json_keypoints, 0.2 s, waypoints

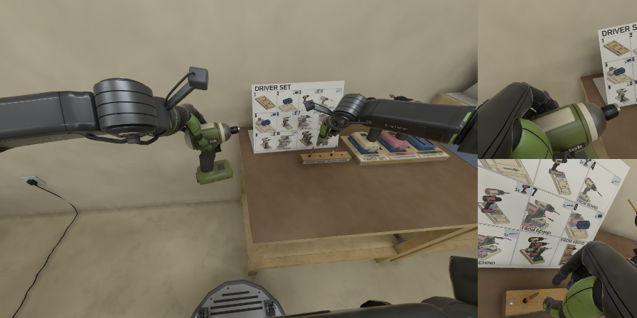R 583 -375 129, 5 4 -100, 86 -51 2, 9, tips 15 30 125, 15 63 125, 6 44 75, -10 40 67, -21 39 60. L 456 45 273, 17 -44 -88, -98 -20 -9, 45, tips 14 -14 124, 21 -75 125, 3 -73 126, -12 -71 121, -27 -85 110. Base. Camera 104 -8 540, 70 -6 -71, -9 -100 0
{"right": {"points": [577.5, -379.2, 248.7, 570.8, -367.4, 128.6, 595.5, -382.2, 129.3], "thumb": [15.2, 29.8, 124.8], "index": [15.4, 63.5, 125.2], "middle": [6.4, 43.6, 74.8], "ring": [-9.8, 40.0, 66.5], "little": [-21.4, 38.9, 60.0]}, "left": {"points": [436.1, 97.3, 378.7, 424.7, 38.4, 269.9, 488.0, 51.3, 275.6], "thumb": [14.1, -14.0, 124.3], "index": [20.9, -74.7, 125.4], "middle": [3.3, -73.1, 125.6], "ring": [-12.4, -71.4, 121.4], "little": [-27.3, -85.0, 109.6]}, "base": [0.0, 0.0, 0.000]}

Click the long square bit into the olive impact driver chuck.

{"right": {"points": [591.2, -367.2, 240.3, 580.6, -360.6, 120.1, 605.4, -374.6, 120.5], "thumb": [15.2, 29.9, 124.8], "index": [14.8, 63.4, 125.3], "middle": [6.3, 43.5, 74.7], "ring": [-9.9, 40.2, 66.1], "little": [-21.2, 38.9, 60.1]}, "left": {"points": [435.7, 97.8, 381.1, 431.2, 40.3, 273.0, 480.3, 50.2, 277.3], "thumb": [19.1, -59.8, 108.5], "index": [20.3, -49.2, 118.2], "middle": [4.1, -58.4, 121.2], "ring": [-12.0, -64.3, 119.9]}, "base": [0.1, -0.1, 0.000]}
